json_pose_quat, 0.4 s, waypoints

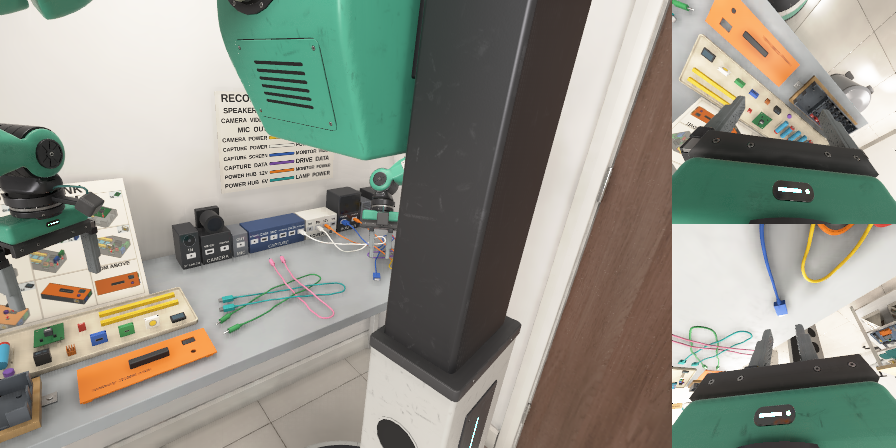R 271 -364 70, -33 38 -87, -76 -65 0, 34. L 368 341 212, 0 0 -100, -41 91 0, 110. Base. Camera -291 397 548, 64 -66 -39, -70 -71 5
{"right": {"position": [0.271, -0.364, 0.070], "rotation": [0.108, -0.878, 0.402, 0.236], "gripper": 0.034}, "left": {"position": [0.368, 0.341, 0.212], "rotation": [0.001, -0.208, 0.978, 0.001], "gripper": 0.110}, "base": [0.000, 0.000, 0.000]}

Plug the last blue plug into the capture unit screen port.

{"right": {"position": [0.271, -0.359, 0.013], "rotation": [0.100, -0.890, 0.374, 0.242]}}
